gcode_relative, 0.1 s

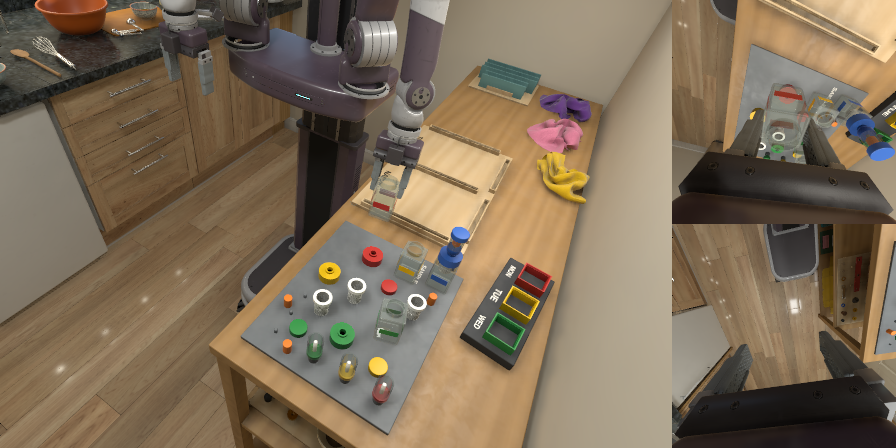R 326 -128 1196, 0 0 -100, 0 100 0, 94. L 233 367 1072, 17 2 -98, -18 98 -1, 54. Base. Camera 940 590 1641, -65 -31 -69, -52 85 10

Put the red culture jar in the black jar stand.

T2 G91 G1 X-12.4 Y26.9 Z2.2 A0.0 B-0.1 C5.2 S48.0
